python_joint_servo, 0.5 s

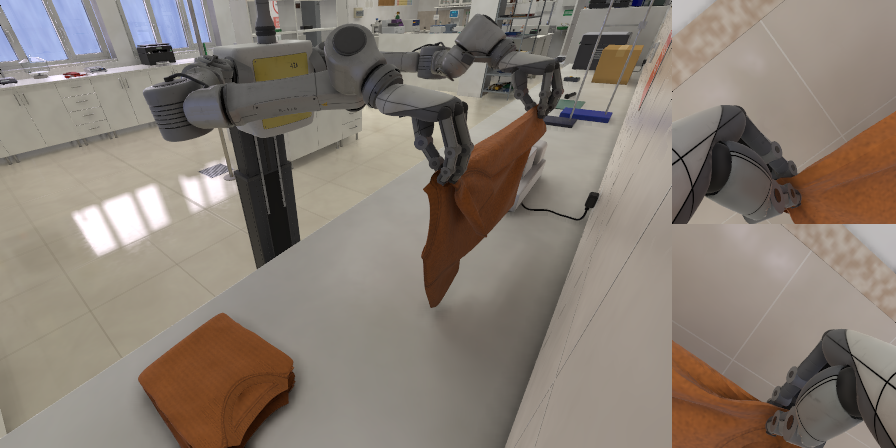R joints 77 55 -62 85 42 -55 58, 875 -252 368, 40 2 -92, 92 3 40, 1, tips 16 38 135, 25 54 136, 8 56 138, -11 51 132. L joints 78 46 -61 87 35 -66 65, 865 167 369, 40 1 -92, -92 -2 -40, 0, tips 17 -42 135, 27 -55 136, 5 -55 136, -11 -52 132. Torso joints 815. Base. Camera 1075 -676 571, -61 57 -55, 70 71 -4
right.servo_j([1.337, 0.953, -1.089, 1.487, 0.730, -0.957, 1.007])
right.gripper.move(0.001)
right.move_thumb(0.016, 0.038, 0.135)
right.move_index(0.025, 0.054, 0.136)
right.move_middle(0.008, 0.056, 0.138)
right.move_ring(-0.011, 0.051, 0.132)
left.servo_j([1.363, 0.800, -1.072, 1.511, 0.604, -1.151, 1.141])
left.gripper.move(0.000)
left.move_thumb(0.017, -0.042, 0.135)
left.move_index(0.027, -0.055, 0.136)
left.move_middle(0.005, -0.055, 0.136)
left.move_ring(-0.011, -0.052, 0.132)
torso.move(0.815)
base.move(0.000, 0.000, 0.000)

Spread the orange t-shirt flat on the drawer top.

right.servo_j([1.359, 0.936, -1.086, 1.440, 0.731, -0.940, 0.981])
right.gripper.move(0.000)
right.move_thumb(0.023, 0.087, 0.108)
right.move_index(0.017, 0.027, 0.121)
right.move_middle(0.005, 0.038, 0.127)
left.servo_j([1.381, 0.787, -1.068, 1.476, 0.595, -1.136, 1.128])
left.move_thumb(0.024, -0.088, 0.108)
left.move_index(0.017, -0.027, 0.121)
left.move_middle(0.005, -0.040, 0.127)
left.move_ring(-0.011, -0.051, 0.132)
